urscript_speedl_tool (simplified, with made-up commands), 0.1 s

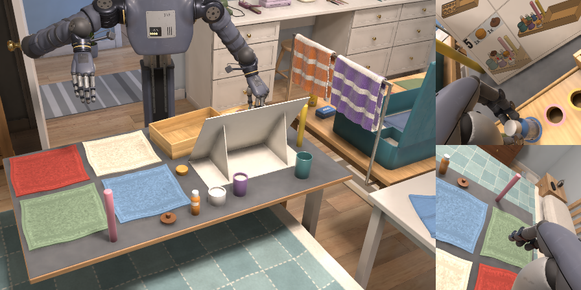R -418 711 1457, 0 100 0, 23 0 -97, 96, tips 15 -12 123, 21 106 124, 4 106 125, -13 107 122, -28 104 102. L 181 908 1750, -3 99 13, -57 -12 81, 16, tips 16 -28 124, 24 -59 125, 7 -60 126, -11 -43 56, -22 -42 51. Base. Camera 1004, 2 53 85, 100 -3 0

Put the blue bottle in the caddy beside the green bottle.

right: speedl(in_tool([0.000, 0.000, 0.000, 0.00, 0.00, 0.00]), a=5)
right: rq_move(0)
right: set_thumb([0.000, 0.000, 0.000])
right: set_index([0.000, 0.000, 0.000])
right: set_middle([0.000, 0.000, 0.000])
right: set_ring([0.000, 0.000, 0.000])
right: set_little([0.000, 0.000, 0.000])
left: speedl(in_tool([0.000, 0.000, 0.000, 0.00, 0.00, 0.00]), a=5)
left: rq_move(198)
left: set_thumb([0.006, 0.018, 0.002])
left: set_index([-0.001, -0.018, 0.001])
left: set_middle([-0.008, -0.019, -0.005])
left: set_ring([0.000, 0.000, 0.000])
left: set_little([0.000, 0.000, 0.000])
set_base([0.000, 0.000, 0.00])
